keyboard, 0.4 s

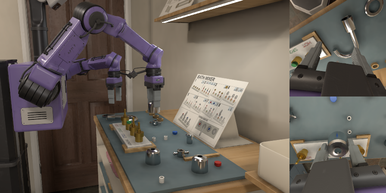R 37 227 1110, 1 100 0, 39 0 -92, 49. L -161 257 1358, 1 100 -1, 34 0 94, 74. Base. Camera 395, 0 17 98, 100 1 0

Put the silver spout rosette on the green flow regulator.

R> a78 r7 w76 q2 x10 L> a43 f43 w81 q34
